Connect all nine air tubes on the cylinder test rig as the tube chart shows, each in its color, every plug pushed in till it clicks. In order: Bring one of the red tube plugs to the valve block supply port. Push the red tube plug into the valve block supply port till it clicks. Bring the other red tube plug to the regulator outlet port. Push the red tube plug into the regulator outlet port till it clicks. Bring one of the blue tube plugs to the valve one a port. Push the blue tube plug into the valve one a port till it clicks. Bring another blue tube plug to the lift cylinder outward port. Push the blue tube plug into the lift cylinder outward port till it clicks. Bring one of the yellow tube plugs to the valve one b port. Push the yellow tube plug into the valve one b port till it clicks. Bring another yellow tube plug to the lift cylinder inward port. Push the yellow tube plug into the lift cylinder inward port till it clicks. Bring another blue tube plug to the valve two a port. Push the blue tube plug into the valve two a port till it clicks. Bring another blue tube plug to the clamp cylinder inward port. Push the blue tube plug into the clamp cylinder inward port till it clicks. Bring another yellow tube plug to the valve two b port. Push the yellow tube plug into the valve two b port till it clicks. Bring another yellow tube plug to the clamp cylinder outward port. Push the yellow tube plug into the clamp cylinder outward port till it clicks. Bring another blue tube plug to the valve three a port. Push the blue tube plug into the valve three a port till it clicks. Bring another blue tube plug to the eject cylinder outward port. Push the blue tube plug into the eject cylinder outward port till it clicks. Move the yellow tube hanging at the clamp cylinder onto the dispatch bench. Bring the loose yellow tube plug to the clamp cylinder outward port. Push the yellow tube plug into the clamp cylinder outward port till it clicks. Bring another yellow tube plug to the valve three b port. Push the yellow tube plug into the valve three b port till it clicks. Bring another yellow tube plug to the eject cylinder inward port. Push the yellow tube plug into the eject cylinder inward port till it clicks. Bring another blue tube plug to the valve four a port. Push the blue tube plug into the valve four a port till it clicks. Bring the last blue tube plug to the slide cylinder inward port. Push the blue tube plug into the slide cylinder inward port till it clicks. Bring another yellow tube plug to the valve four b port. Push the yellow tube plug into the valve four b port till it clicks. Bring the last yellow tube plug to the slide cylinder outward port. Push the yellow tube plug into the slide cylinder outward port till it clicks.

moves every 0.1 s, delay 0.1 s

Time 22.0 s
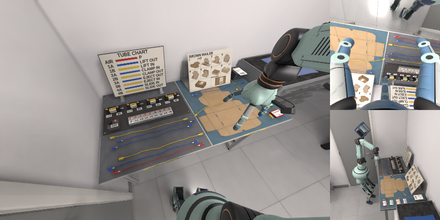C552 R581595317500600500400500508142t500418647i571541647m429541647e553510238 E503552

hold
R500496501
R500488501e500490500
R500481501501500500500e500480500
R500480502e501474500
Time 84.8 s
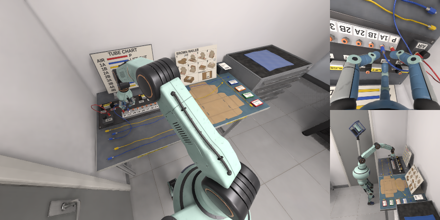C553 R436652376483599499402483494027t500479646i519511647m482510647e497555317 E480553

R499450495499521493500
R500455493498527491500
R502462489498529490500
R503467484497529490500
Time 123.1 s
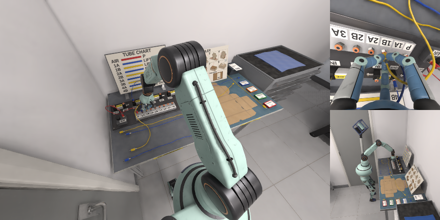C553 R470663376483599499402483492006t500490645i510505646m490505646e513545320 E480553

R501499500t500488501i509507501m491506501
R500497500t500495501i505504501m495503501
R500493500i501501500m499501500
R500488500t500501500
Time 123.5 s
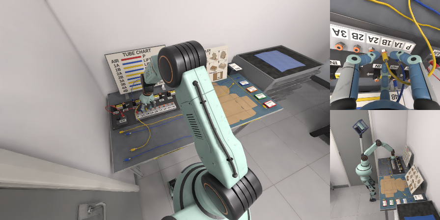C553 R470662376483599498402483492029t500477646i519511646m481511646e513545320 E480553

R500479500t500501500
R500470499
R500458497
R500450493500502499500
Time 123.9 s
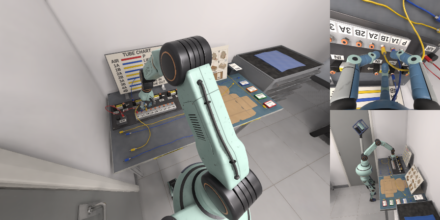C553 R470653376483599499402483493028t500478647i519511646m481511646e515541316 E480553

R500455487500511496500
R500465481499521493500
R499476478499527491500
R498482476498530490500
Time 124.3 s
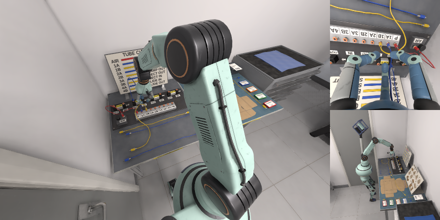C553 R470635371488599501401488509028t500478647i519511646m481511646e518531306 E480553

R499488474496530490500
R499493473495530490500
R499496473494530490500
R499498473493531491500
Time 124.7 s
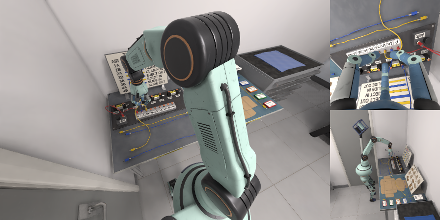C553 R470629360503600498414503551028t500478647i519511646m481511646e516527300 E480553

R499500473492530492500
R499502472492530493500
R499504473491530494500
R499506474490530496500
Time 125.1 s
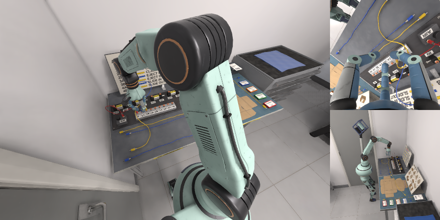C553 R469629347511598484447519582028t500478647i519511646m481511646e513528299 E480553

R500507474489531497500
R500508474489530498500
R500510474489529499500
R500511474489530500500
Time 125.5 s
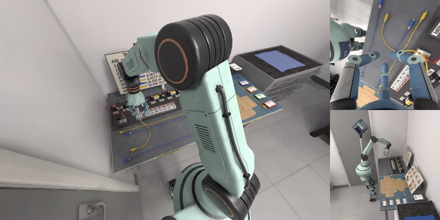C553 R469632335504594466489534593028t500478647i519511646m481511646e514528300 E480553

R501512475489530501500
R501514475490530503500
R502517475490530504500
R502519475490530505500
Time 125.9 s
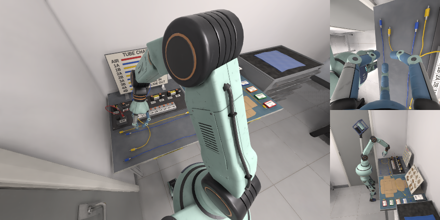C553 R468637323484587454529549583028t500478647i519511646m481511646e518526300 E480553

R501521476491530506500
R500524476492530507500
R500528477493530508500
R501531479494529509500
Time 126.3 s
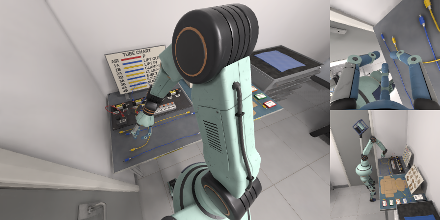C553 R467646313456578456556562555028t500478647i519511646m481511646e521525300 E480553

R500533483495527508500
R500533487497524507500
R499529492499515505500
R499522496500506502500
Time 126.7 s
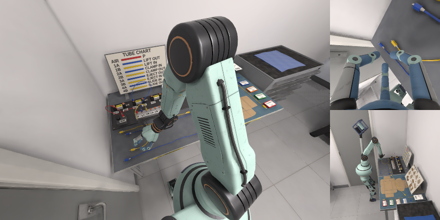C553 R466659306433569473564573525028t500478647i519511646m481511646e518532308 E480553

R499513498500502501500
R499505499
hold
hold
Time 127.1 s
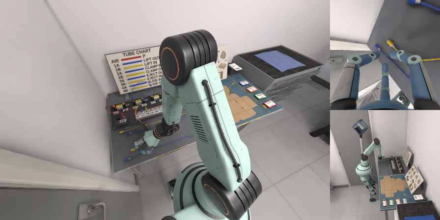C553 R465666305430567477564574521028t500478647i519511646m481511646e515537313 E480553

hold
R498501500
R492505502
R484509503
R478513504500501500500
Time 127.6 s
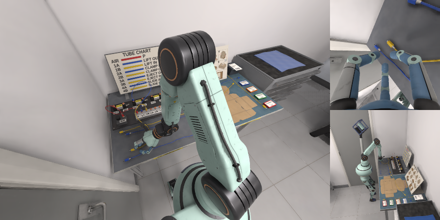C553 R464666305430567477564574521028t500478647i519511646m481511646e513538313 E480553

R478514503
R483513501500501500500
R489511500
R495510500
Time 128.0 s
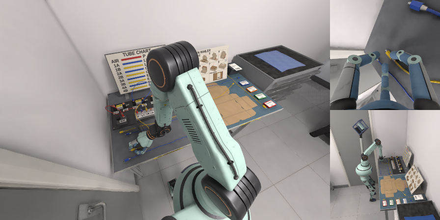C553 R455672306430567478564574520028t500478647i519511646m481511646e506544314 E480553

R498508500
R500506500
R500505500
hold
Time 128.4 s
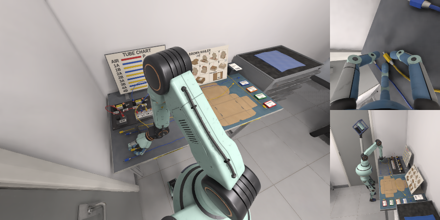C553 R454676306429567478564574520027t500478647i519510646m481511646e504547316 E480553

hold
Rm500502501
Ri500503501m500503501
Rt500506500i496500501m504500501
R500502500
Rt500510496i488495495m512495495
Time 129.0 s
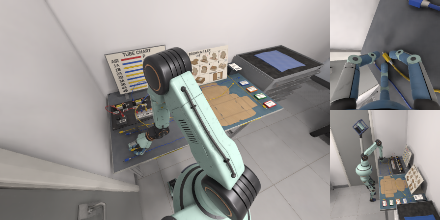C553 R454676306429567478564574520025t500480647i518509646m482509646e503548316 E480553

R500502500t500520489i474487484m526487484
Rt500529481i465481470m535481470
Rt500523484i468484471m533484471
hold
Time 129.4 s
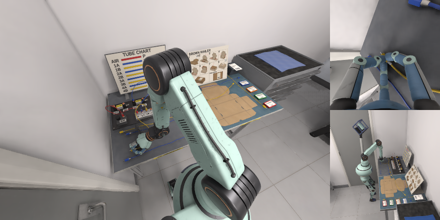C553 R454677306429567478564574520001t500495641i510502643m490502643e503548316 E480553

Rt500518486
hold
R500498500
R500495500
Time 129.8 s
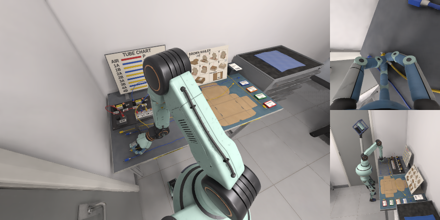C553 R454677306429567478564574520000t500497640i510502643m490502643e503548316 E480553

R500489500
R500484500
R500483500
R500486500
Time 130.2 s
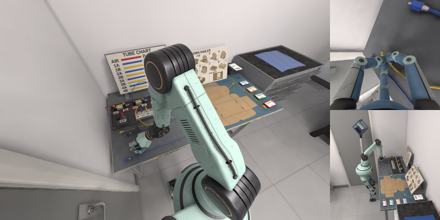C553 R454672306429567478564574520000t500497640i510503643m490502643e505544314 E480553

R500491501
hold
R500500500
hold
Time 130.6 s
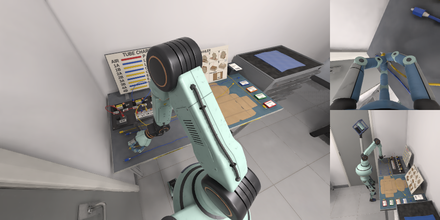C553 R454668307429567478564574520000t500497640i510503643m490502643e507540312 E480553

hold
R500487502500498499500
R499473504501495498500
R498464508503487494500
R497462513505480490500
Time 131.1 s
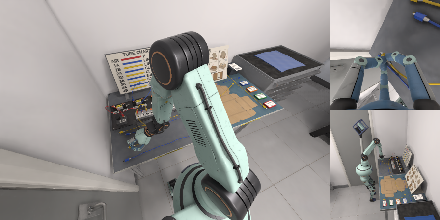C553 R454663307431568476564573523000t500497640i510503643m490502643e510536308 E480553

R497463521507476488500
R498466525508473488500
R499470529510472488500
R499475530512473488500
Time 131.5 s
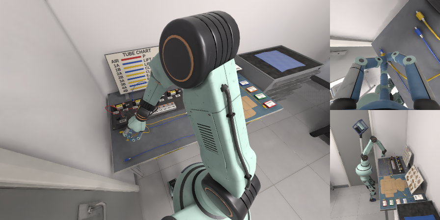C553 R454647315453580463562560551000t500497640i510503643m490502643e516527299 E480553

R499479530512473490500
R499482530513472491500
R499485530514473493500
R500487530515473494500
